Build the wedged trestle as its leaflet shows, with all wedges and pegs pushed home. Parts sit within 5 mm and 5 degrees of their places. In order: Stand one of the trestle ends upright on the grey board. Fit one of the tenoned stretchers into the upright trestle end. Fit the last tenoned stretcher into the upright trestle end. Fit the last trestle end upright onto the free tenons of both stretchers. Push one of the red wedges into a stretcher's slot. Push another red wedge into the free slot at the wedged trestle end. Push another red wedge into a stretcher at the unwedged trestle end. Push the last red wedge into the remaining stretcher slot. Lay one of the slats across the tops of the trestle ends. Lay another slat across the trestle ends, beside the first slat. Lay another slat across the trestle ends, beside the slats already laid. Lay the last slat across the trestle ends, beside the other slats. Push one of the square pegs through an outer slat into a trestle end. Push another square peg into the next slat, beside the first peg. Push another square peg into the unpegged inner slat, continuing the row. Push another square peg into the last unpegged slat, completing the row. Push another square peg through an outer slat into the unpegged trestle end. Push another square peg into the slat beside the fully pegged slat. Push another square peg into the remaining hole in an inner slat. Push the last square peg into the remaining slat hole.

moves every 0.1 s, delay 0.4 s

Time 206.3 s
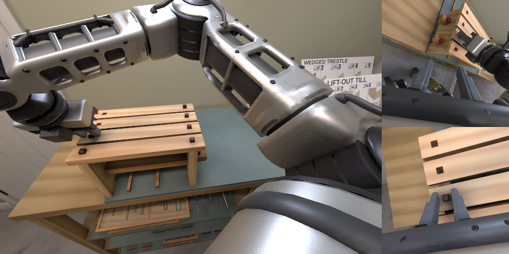C540 R432565318492586550599502514023e499508325 L403536277542572555575438523044e381527182

R545496530e549503519
R545502530e551506516
R546504530500500499500e552508513
R546506530e553510509
R546506530
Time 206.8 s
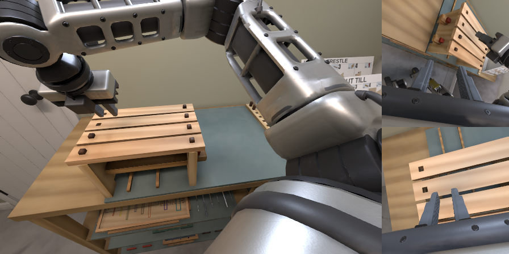C540 R446554327491586550599502514023e514502330 L403536277542572555575438523044e381527182

R546506529
R546506530
R546507530
R545507530
R545508530
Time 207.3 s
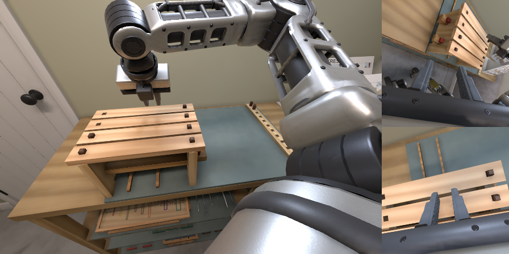C540 R472556344491586550599502514023e543507336 L403536277543572555575438523044e381527182

R545509529
R546510529
R546510529
R545510530
R545511530
